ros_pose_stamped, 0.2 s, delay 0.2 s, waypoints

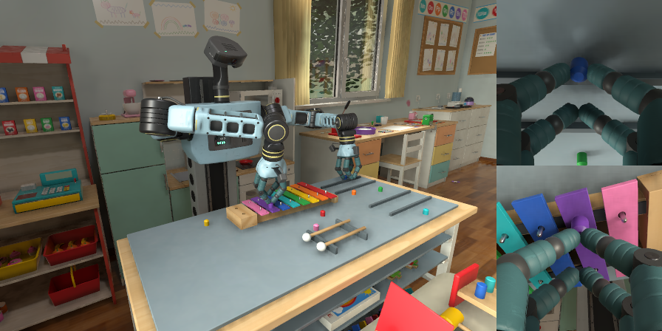R 431 -39 77, -24 7 -97, -25 -97 -1, 0, tips 18 -7 131, 19 9 131, -19 7 131, -19 -7 131. L 359 408 34, 14 0 -99, -1 100 0, 10, tips 19 13 130, 19 -14 131, -19 -8 128, -19 7 128. Base. Camera 1058 -470 390, -83 48 -27, 51 86 -4
right_pose: {position: {x: 0.4307, y: -0.0391, z: 0.0772}, orientation: {x: -0.984, y: 0.125, z: 0.126, w: 0.019}}
right_gripper: {position: 0.0000}
right_thumb: {thumb_x: 0.0184, thumb_y: -0.0066, thumb_z: 0.1309}
right_index: {index_x: 0.0186, index_y: 0.0085, index_z: 0.1312}
right_middle: {middle_x: -0.0186, middle_y: 0.0067, middle_z: 0.1310}
right_ring: {ring_x: -0.0186, ring_y: -0.0069, ring_z: 0.1308}
left_pose: {position: {x: 0.3592, y: 0.4083, z: 0.0338}, orientation: {x: -0.004, y: 0.998, z: 0.002, w: 0.070}}
left_gripper: {position: 0.0103}
left_thumb: {thumb_x: 0.0186, thumb_y: 0.0128, thumb_z: 0.1302}
left_index: {index_x: 0.0186, index_y: -0.0137, index_z: 0.1307}
left_middle: {middle_x: -0.0186, middle_y: -0.0078, middle_z: 0.1278}
left_ring: {ring_x: -0.0186, ring_y: 0.0071, ring_z: 0.1281}
base: {forward: 0.0000, left: 0.0000, turn_left: 0.000}

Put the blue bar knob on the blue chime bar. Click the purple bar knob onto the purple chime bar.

right_pose: {position: {x: 0.4300, y: -0.0401, z: 0.0663}, orientation: {x: -0.982, y: 0.130, z: 0.136, w: 0.019}}
right_thumb: {thumb_x: 0.0184, thumb_y: -0.0016, thumb_z: 0.1286}
right_index: {index_x: 0.0186, index_y: -0.0005, index_z: 0.1269}
right_middle: {middle_x: -0.0186, middle_y: 0.0000, middle_z: 0.1275}
right_ring: {ring_x: -0.0186, ring_y: -0.0002, ring_z: 0.1274}
left_pose: {position: {x: 0.3604, y: 0.4082, z: 0.0540}, orientation: {x: -0.004, y: 0.998, z: 0.002, w: 0.069}}
left_gripper: {position: 0.0000}
left_thumb: {thumb_x: 0.0186, thumb_y: 0.0060, thumb_z: 0.1286}
left_index: {index_x: 0.0186, index_y: -0.0041, index_z: 0.1269}
left_middle: {middle_x: -0.0186, middle_y: -0.0058, middle_z: 0.1269}
left_ring: {ring_x: -0.0186, ring_y: 0.0049, ring_z: 0.1271}
